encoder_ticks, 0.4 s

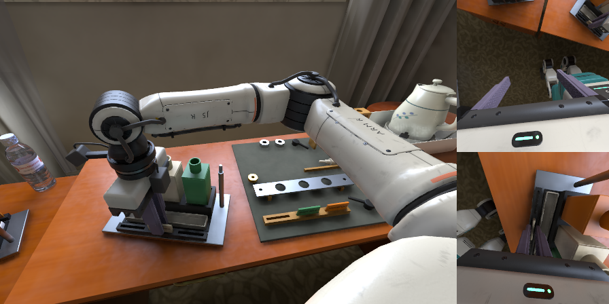R joints 93 24 -88 100 -87 93 27, 430 -61 45, -1 0 -100, 76 -65 0, 14. L joints 6 137 33 100 -32 109 -147, 281 301 366, 0 0 -100, 0 -100 0, 128. Torso joints 209. Base. Head -34 37. Camera 142 -49 432, 66 -44 -61, -56 -83 0
3104,2316,1048,3182,1063,3107,2355,14,2120,3612,2424,3182,1683,3289,374,128,209,0,0,2048,1661,2473

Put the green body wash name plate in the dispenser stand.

3142,2372,1084,3249,1113,3149,2371,27,2121,3613,2425,3182,1683,3289,374,128,209,0,0,2048,1662,2473
